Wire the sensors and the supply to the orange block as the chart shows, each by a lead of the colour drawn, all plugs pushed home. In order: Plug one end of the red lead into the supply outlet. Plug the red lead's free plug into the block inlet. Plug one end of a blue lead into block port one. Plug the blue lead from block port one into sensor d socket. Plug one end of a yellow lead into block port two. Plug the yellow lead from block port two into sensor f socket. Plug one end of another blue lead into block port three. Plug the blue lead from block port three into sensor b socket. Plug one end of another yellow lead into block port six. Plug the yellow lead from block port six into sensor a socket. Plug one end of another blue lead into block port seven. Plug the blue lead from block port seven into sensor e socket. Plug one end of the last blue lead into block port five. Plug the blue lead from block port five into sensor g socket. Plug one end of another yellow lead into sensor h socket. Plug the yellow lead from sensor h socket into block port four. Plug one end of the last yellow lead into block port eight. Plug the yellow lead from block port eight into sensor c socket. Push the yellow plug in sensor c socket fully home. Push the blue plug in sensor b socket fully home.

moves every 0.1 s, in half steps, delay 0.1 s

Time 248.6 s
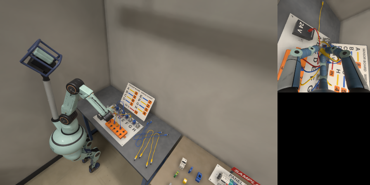C539 R447746470485559579574454549019t500475647i512506645m487505646e395651444

R544542419493524452500
R540552428487524449500
R533560443481524452500
R524566458475524459500
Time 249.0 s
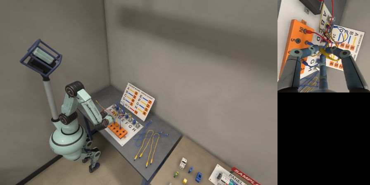C539 R458756450526560576557427539019t500475647i512506645m487505646e397652436

R513562474482516476500
R506554487
R505542493
R502528498498500500500
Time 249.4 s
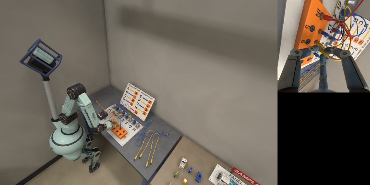C539 R461768445541562567549423541019t500475647i512506645m487505646e403655432

R500514502
hold
hold
hold
